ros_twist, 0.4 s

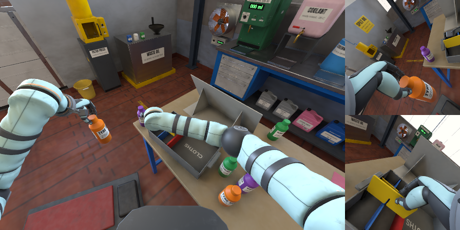R 521 25 970, 14 7 -99, 73 -68 6, 0, tips 14 34 104, 19 44 106, 2 45 105. L 421 311 1132, 0 0 -100, -100 -9 0, 21, tips 12 -23 104, 18 -58 105, 4 -55 104. Base. Head 0 45. Camera 87 3 1504, 69 0 -72, 0 -100 0

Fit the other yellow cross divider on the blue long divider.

right_twist: {linear: {x: -0.002, y: -0.003, z: -0.007}, angular: {x: 0.05, y: -0.05, z: 0.00}}
right_gripper: {position: 0.000}
right_thumb: {thumb_x: 0.000, thumb_y: 0.000, thumb_z: 0.000}
right_index: {index_x: 0.000, index_y: 0.000, index_z: 0.000}
right_middle: {middle_x: 0.000, middle_y: 0.000, middle_z: 0.000}
left_twist: {linear: {x: 0.000, y: 0.000, z: 0.000}, angular: {x: 0.00, y: 0.00, z: 0.00}}
left_gripper: {position: 0.006}
left_thumb: {thumb_x: 0.000, thumb_y: 0.000, thumb_z: 0.000}
left_index: {index_x: 0.000, index_y: 0.000, index_z: 0.000}
left_middle: {middle_x: 0.000, middle_y: 0.000, middle_z: 0.000}
cmd_vel: {linear: {x: 0.000, y: 0.000}, angular: {z: 0.000}}
head: {pan: 0.00, tilt: 0.00}
